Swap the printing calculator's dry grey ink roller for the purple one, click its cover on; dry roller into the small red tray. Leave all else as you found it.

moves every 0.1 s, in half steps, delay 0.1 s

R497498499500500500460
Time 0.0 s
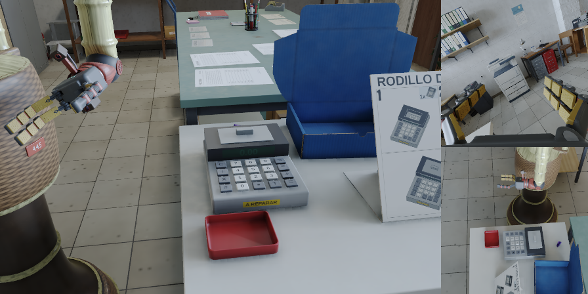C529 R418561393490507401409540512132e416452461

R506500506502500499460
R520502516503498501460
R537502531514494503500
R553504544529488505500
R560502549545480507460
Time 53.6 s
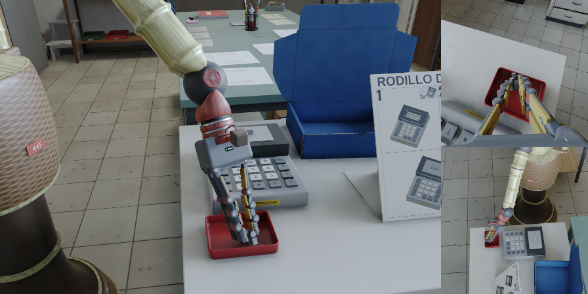C529 R506611382525587456413500451020e416478435

R493492507517500508500
R492494505526500514500
R493498504531500518500
R495502503535500520500
R497502502535500520500
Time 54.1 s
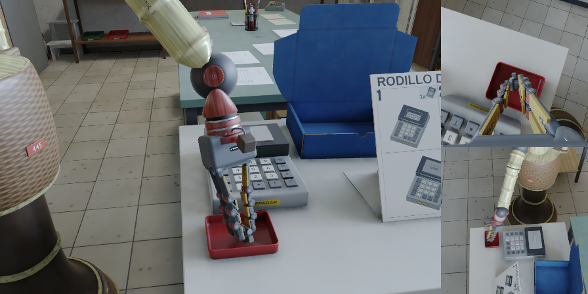C529 R505611384515595474413500451020e420474430

R497500499533500517500
R497502499528500513500
R497504499520500509500
R499502498513500506500
R497502499507500503500
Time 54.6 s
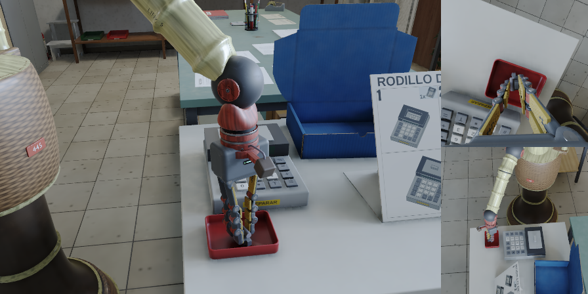C529 R505613384501600498413500451020e426480420

hold
hold
R498498501500500500510
R497496499500500500512
R497496499
hold
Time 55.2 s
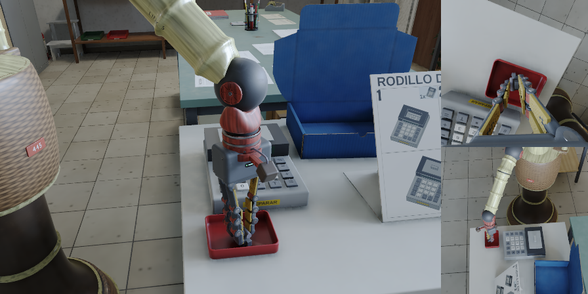C529 R505613384501600499413500451020e426481419

hold
hold
hold
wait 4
R499496503
hold
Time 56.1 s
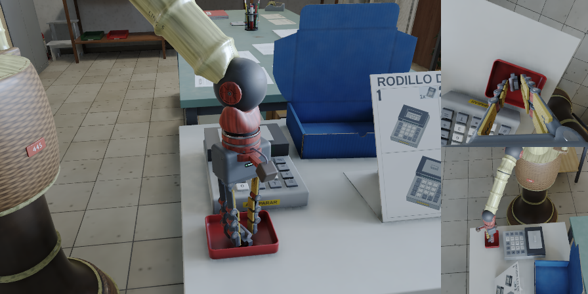C529 R505613383501600499413500451032e426481419

hold
hold
R496482501
R496464501
R494436502498500497500
R491418504496500491500
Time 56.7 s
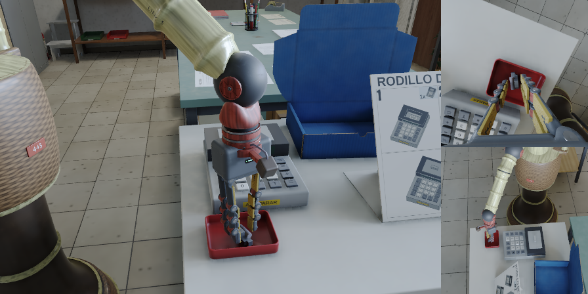C529 R505608384501600499413501451032e424475420

R485404507491500479500
R478404510489500472500
R473412513488500470500
R474420512490500473500
R479440509494500483500
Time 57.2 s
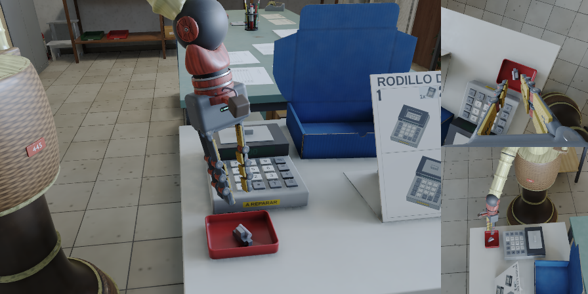C529 R500586386523597490414515450032e408451427

R485460507497500492500
R491482504
hold
hold
hold
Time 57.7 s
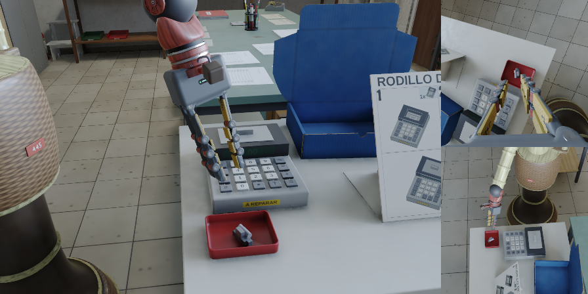C529 R498579387528595488415519450032e404446429

hold
hold
R498496501
hold
hold
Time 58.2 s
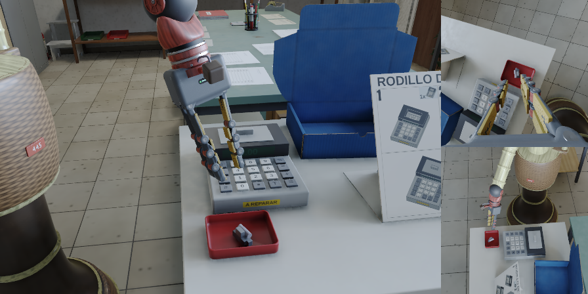C529 R498579387528595488415519450032e404446429

hold
hold
hold
hold
hold
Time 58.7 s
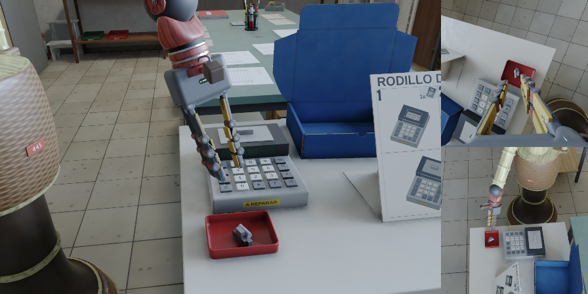C529 R498579387528595488415519450032e404446429

done
